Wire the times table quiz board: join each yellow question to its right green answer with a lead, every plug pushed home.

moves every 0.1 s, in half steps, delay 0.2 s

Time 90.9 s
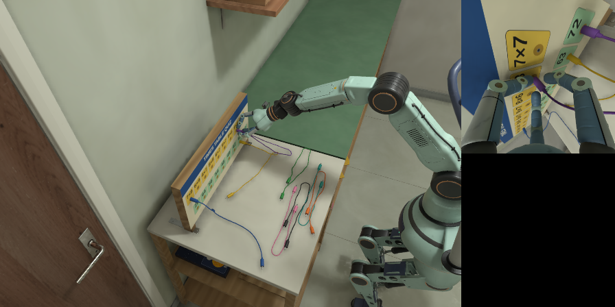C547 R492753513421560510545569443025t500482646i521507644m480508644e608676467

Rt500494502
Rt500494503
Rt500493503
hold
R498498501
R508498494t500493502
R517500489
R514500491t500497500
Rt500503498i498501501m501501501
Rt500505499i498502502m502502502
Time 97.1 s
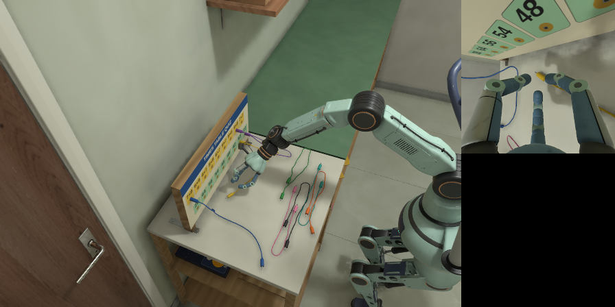C547 R486784470431564467558577528028t500478647i519511647m481511647e594692465

hold
R495506494
R486512489
R478518482
R474522479
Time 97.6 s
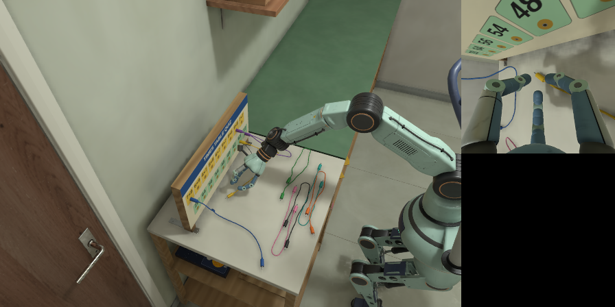C547 R485786469431564467558577528028t500478647i519511647m481511647e593693464

R478528482500498500500
R483530488
R490524494
R496518495
R499514498
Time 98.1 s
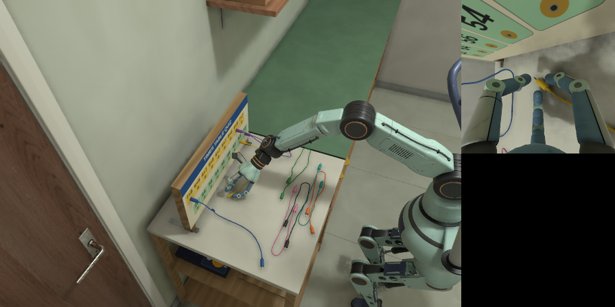C547 R480792465431564466558577528028t500478647i519511647m481511647e589700463

R500512500
R500510500
Ri500503500
Rm500504501
Ri501505501
Rt500507500i491498501m509498501
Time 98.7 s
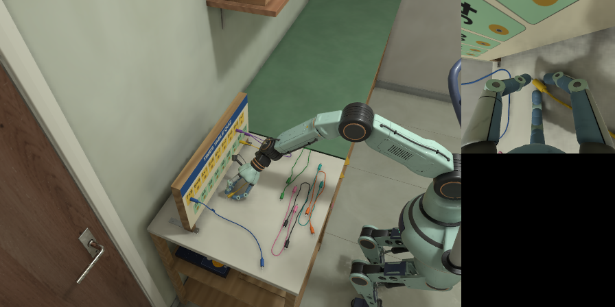C547 R479794464431564466558577528026t500478647i519508646m481508646e588702463

Ri487495496m513495496
Rt500505500m512496496
Ri495500499m505500499
Ri496503500m504503500
hold
hold
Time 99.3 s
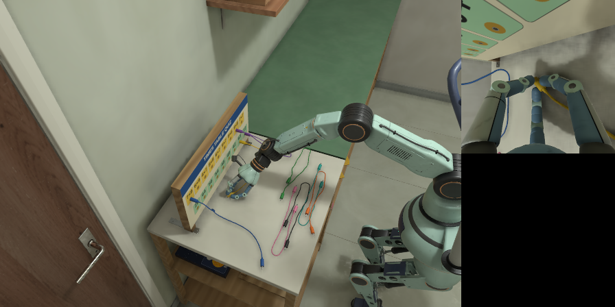C547 R479795464431564466558577528012t500485647i512504645m487504646e587702463

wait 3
Ri484493490m517493490
hold
Rm516494491
Ri485498493m515498493
Rm514499493
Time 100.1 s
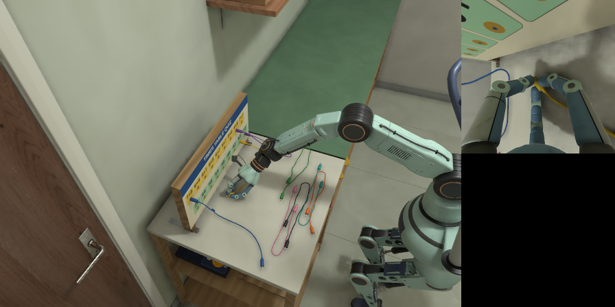C547 R479795464431564466558577528010t500484647i511502644m488502645e587702463

hold
hold
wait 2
R500480500500502500500
R501458502500504500500
R506444504502512499500
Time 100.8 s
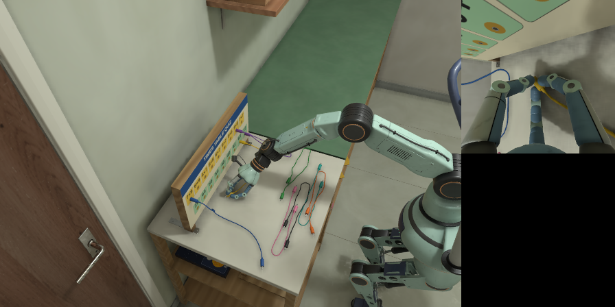C547 R479795464431564466558577528010t500484647i511502644m488502645e587702463

R511438508502524499500
R514440511502532499500
R518444514504536498500
R520448515503538496500
R519450515501538497500
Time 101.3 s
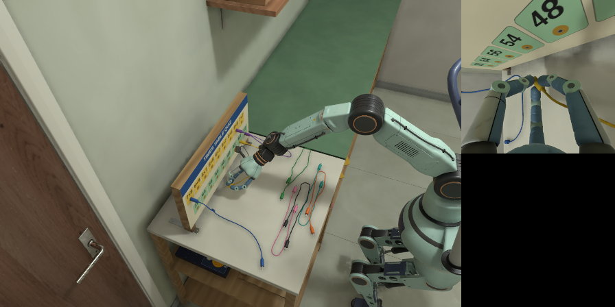C547 R481781466427565478562576519010t500484647i511502644m488502645e594689459

R519452517502538499500
R522454518502538499500
R523452520502538499500
R523452520502538499500
R523454520502538499500
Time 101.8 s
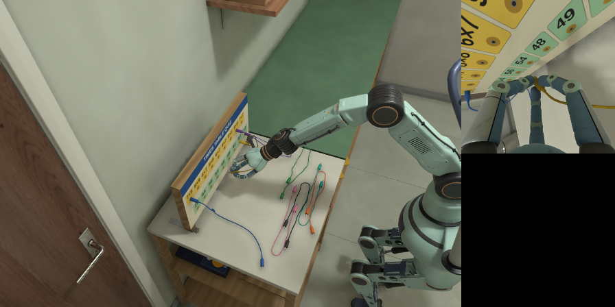C547 R487767472425566506566575497010t500484647i511502644m488502645e602676452

R522454518500538500500
R520452519498538501500
R513454518498534501500
R490474525498528501500
R466492530500518500500
